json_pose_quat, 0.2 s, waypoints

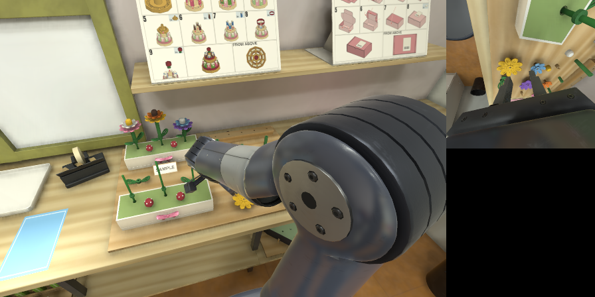R 421 6 118, 27 -37 -89, 87 49 6, 38. Base. Head -14 41. Camera 22 133 634, 73 -18 -66, -24 -97 0
{"arm": {"position": [0.421, 0.006, 0.118], "rotation": [0.217, 0.496, 0.835, -0.093], "gripper": 0.038}, "base": [0.000, 0.000, 0.000], "head": [-0.247, 0.719]}

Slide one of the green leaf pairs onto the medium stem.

{"arm": {"position": [0.417, -0.018, 0.116], "rotation": [0.179, 0.558, 0.805, -0.092]}}
